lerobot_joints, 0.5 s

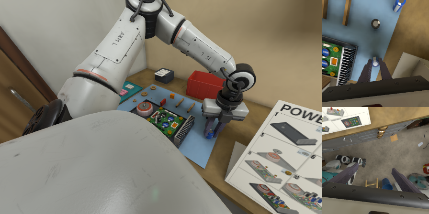R joints 30 116 -7 120 123 -99 24, 275 -416 216, 0 0 -100, 0 -100 0, 128. L joints -54 146 47 108 -66 63 -76, 438 182 47, 0 0 -100, 73 -69 1, 26. Torso joints 364. Base. Head 58 42. Camera 115 70 440, 40 63 -67, 84 -54 0
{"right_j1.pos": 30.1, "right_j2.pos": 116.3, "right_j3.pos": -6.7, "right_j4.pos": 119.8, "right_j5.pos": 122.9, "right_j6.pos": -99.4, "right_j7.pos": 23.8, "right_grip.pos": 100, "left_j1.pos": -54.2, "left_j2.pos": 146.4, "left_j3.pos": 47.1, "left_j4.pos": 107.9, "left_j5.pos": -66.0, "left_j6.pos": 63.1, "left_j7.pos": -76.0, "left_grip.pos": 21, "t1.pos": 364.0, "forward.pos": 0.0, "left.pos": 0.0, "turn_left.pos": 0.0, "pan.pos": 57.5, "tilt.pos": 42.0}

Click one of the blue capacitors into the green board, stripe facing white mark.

{"right_j1.pos": 30.1, "right_j2.pos": 116.3, "right_j3.pos": -6.7, "right_j4.pos": 119.7, "right_j5.pos": 122.9, "right_j6.pos": -99.5, "right_j7.pos": 23.8, "right_grip.pos": 100, "left_j1.pos": -43.6, "left_j2.pos": 139.5, "left_j3.pos": 45.3, "left_j4.pos": 113.6, "left_j5.pos": -61.8, "left_j6.pos": 69.0, "left_j7.pos": -61.5, "left_grip.pos": 0, "t1.pos": 363.4, "forward.pos": 0.0, "left.pos": 0.0, "turn_left.pos": 0.0, "pan.pos": 57.4, "tilt.pos": 42.0}
